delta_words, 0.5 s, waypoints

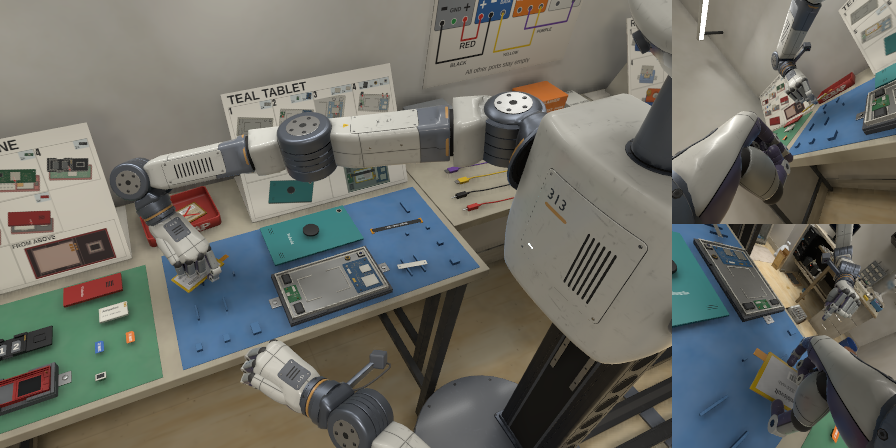R -274 721 613, 0 100 0, 77 0 -64, 34, tips 15 13 110, 15 80 111, 6 45 63, -10 42 56, -22 42 51. L -127 718 402, -53 76 37, 62 65 -44, 0, tips 21 -44 80, 17 -48 125, 6 -43 74, -10 -41 66, -22 -39 60. Base. Camera 772, 0 69 72, 100 0 0

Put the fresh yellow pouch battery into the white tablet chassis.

R right 0 close 15t500505499i501495499m500500500r500500500l501499500 Lt500500499i500500500m500500500r500500500l500500500 B444500500
